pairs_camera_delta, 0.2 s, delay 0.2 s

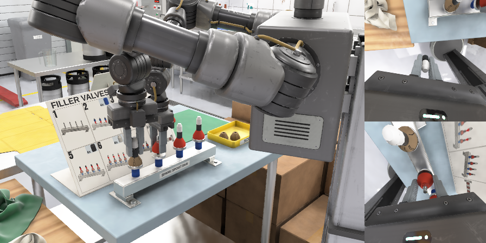R -73 75 1155, 0 93 37, -56 -31 77, 38. L -117 70 928, 0 93 37, 90 -16 41, 17. Base. Camera 615, 0 -93 -36

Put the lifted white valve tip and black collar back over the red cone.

R: position x=+1 y=+11 z=+4 rotation rx=-0.1 ry=+0.0 rz=+0.1 grip=+10 | L: position x=+0 y=+0 z=+0 grip=-8 | base forward=+0 left=+0 turn_left=+0.0
